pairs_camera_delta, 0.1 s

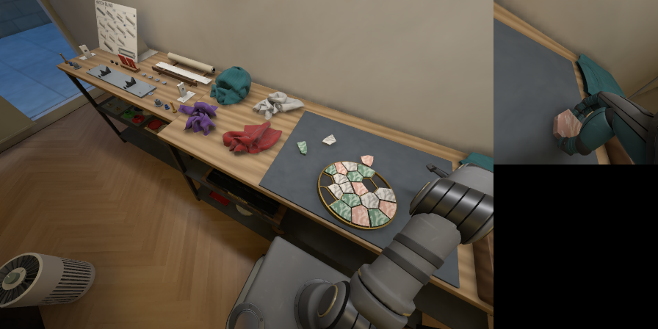R 699 108 661, -1 57 82, 96 -22 16, 39, tips 13 13 104, 18 65 105, 3 65 105. Base. Camera 636, 0 -57 -82

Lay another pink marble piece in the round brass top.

position x=-18 y=-18 z=-20 rotation rx=+0.0 ry=+0.1 rz=-0.7 grip=-15 thumb thumb_x=+1 thumb_y=+11 thumb_z=-1 index index_x=+0 index_y=-8 index_z=-1 middle middle_x=+0 middle_y=-4 middle_z=-1 | base forward=+0 left=+0 turn_left=+0.0
